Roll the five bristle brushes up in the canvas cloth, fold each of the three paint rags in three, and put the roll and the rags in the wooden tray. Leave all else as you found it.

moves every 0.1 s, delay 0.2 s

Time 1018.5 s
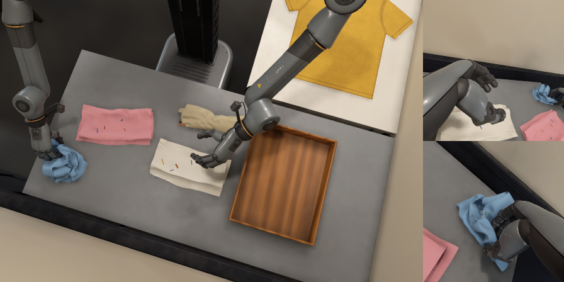C578 R362784301508599492492493401026t517525624i526570624m506567625r486568621e369686400 L492734295420557516520500598046t516485623i526422625m506422624r485422621e577654369

Rt500505500i500496500m500495500r500495500
Rt500505500i500496500m500495500r500495500
Rt500505500i500496500m500495500r500495500
Rt500505500i500496500m500494500r500495500
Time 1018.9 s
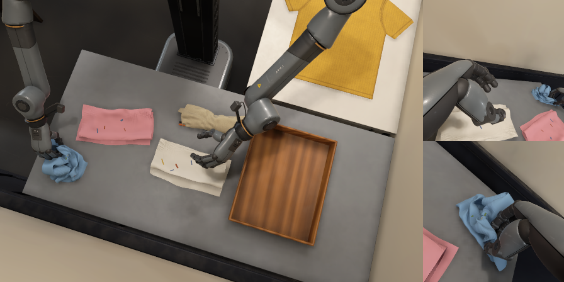C578 R362784301508599492492493401016t517530624i525565624m506561625r486562621e369686400 L492734295420557516520500598046t516485623i526422625m506422624r485422621e577654369

Rt500505500i500496500m500494500r500495500
Rt500505500i500495500m500494500r500495500
Rt500506499i500495500m500494499r500495500
Rt500506499i500495500m500493499r500495500
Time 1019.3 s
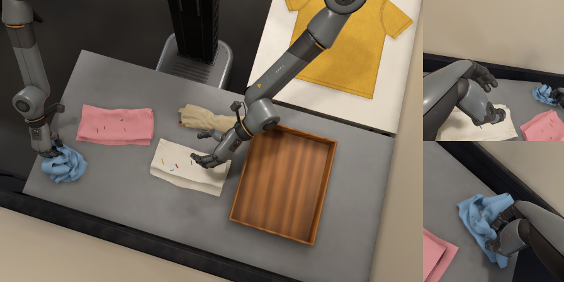C578 R362784301508599492492493401006t517535624i525561625m506555625r487556621e369686400 L492734295420557516520500598046t516485623i526422625m506422624r485422621e577654369

Rt500507499i499494500r500495500
Rt500502499i499493499r500496500
Ri499492499m500498498
Ri499492498
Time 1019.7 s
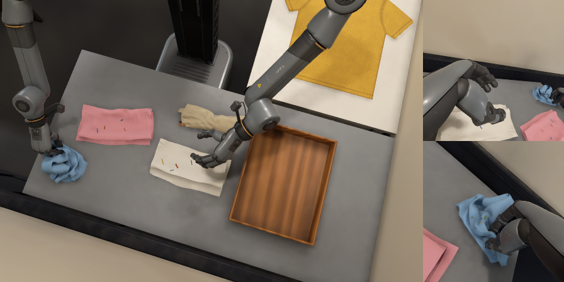C578 R362784301508599492492493401002t517536625i524557626m506552626r487550621e369686400 L492734295420557516520500598046t516485623i526422625m506422624r485422621e577654369

Rt500505499i500494499m500497499
Rt501515496i499493497m500495498
Rt503525491i499488494m500492496
Rt504532487i499484493m500490495
